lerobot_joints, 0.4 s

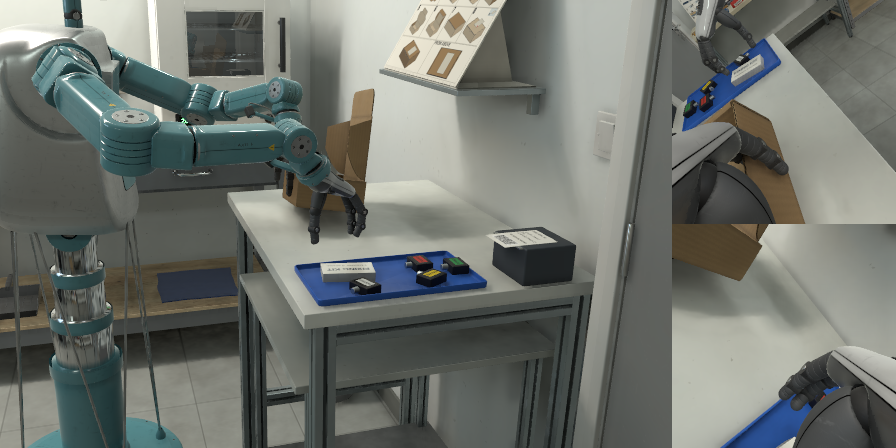R joints 56 67 -55 86 83 -51 -11, 534 -408 998, 0 0 -100, 92 40 0, 77, tips 15 1 124, 21 92 126, 4 93 126. L joints 66 4 -56 69 67 -82 -24, 496 -38 1006, -11 13 -99, -20 97 15, 80, tips 15 1 124, 21 -94 125, 4 -94 125. Torso joints 383. Base. Camera 226 -1705 1442, 22 93 -30, 97 -23 1
{"right_j1.pos": 56.2, "right_j2.pos": 66.7, "right_j3.pos": -55.3, "right_j4.pos": 85.9, "right_j5.pos": 82.6, "right_j6.pos": -51.5, "right_j7.pos": -11.0, "right_grip.pos": 80, "right_thumb_x.pos": 14.8, "right_thumb_y.pos": 0.9, "right_thumb_z.pos": 124.4, "right_index_x.pos": 21.4, "right_index_y.pos": 92.3, "right_index_z.pos": 125.6, "right_middle_x.pos": 4.0, "right_middle_y.pos": 93.0, "right_middle_z.pos": 125.7, "left_j1.pos": 66.1, "left_j2.pos": 4.3, "left_j3.pos": -56.1, "left_j4.pos": 69.4, "left_j5.pos": 67.5, "left_j6.pos": -81.6, "left_j7.pos": -24.2, "left_grip.pos": 83, "left_thumb_x.pos": 15.2, "left_thumb_y.pos": 1.0, "left_thumb_z.pos": 124.3, "left_index_x.pos": 21.1, "left_index_y.pos": -93.8, "left_index_z.pos": 125.4, "left_middle_x.pos": 4.2, "left_middle_y.pos": -94.4, "left_middle_z.pos": 125.1, "t1.pos": 383.4, "forward.pos": 0.0, "left.pos": 0.0, "turn_left.pos": 0.0}

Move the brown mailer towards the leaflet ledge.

{"right_j1.pos": 56.2, "right_j2.pos": 66.7, "right_j3.pos": -55.3, "right_j4.pos": 85.9, "right_j5.pos": 82.6, "right_j6.pos": -51.4, "right_j7.pos": -11.0, "right_grip.pos": 80, "right_thumb_x.pos": 14.8, "right_thumb_y.pos": 1.0, "right_thumb_z.pos": 124.4, "right_index_x.pos": 21.4, "right_index_y.pos": 92.5, "right_index_z.pos": 125.6, "right_middle_x.pos": 4.0, "right_middle_y.pos": 93.2, "right_middle_z.pos": 125.7, "left_j1.pos": 65.9, "left_j2.pos": 1.4, "left_j3.pos": -62.6, "left_j4.pos": 69.8, "left_j5.pos": 59.3, "left_j6.pos": -81.3, "left_j7.pos": -20.1, "left_grip.pos": 83, "left_thumb_x.pos": 15.0, "left_thumb_y.pos": 1.0, "left_thumb_z.pos": 124.3, "left_index_x.pos": 20.9, "left_index_y.pos": -94.4, "left_index_z.pos": 125.3, "left_middle_x.pos": 4.6, "left_middle_y.pos": -94.4, "left_middle_z.pos": 125.0, "t1.pos": 383.4, "forward.pos": 0.0, "left.pos": 0.0, "turn_left.pos": 0.0}
